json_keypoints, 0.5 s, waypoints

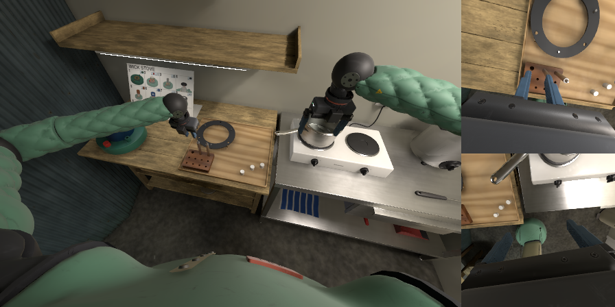R 586 -259 1124, 0 0 -100, 0 -100 0, 110. L 673 242 966, 24 -4 -97, -16 -99 0, 28. Base. Camera 137 7 1556, 60 5 -80, 9 -100 0
{"right": {"points": [586.7, -259.0, 1244.3, 586.4, -194.1, 1124.2, 586.4, -324.1, 1124.3]}, "left": {"points": [644.3, 246.9, 1082.6, 669.3, 218.6, 966.2, 677.1, 266.1, 966.3]}, "base": [0.0, 0.0, 0.000]}

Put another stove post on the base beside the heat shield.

{"right": {"points": [586.5, -259.5, 1244.3, 586.2, -194.6, 1124.3, 586.2, -324.6, 1124.3]}, "left": {"points": [639.6, 214.2, 1074.6, 666.8, 186.7, 958.5, 673.5, 234.3, 958.7]}}
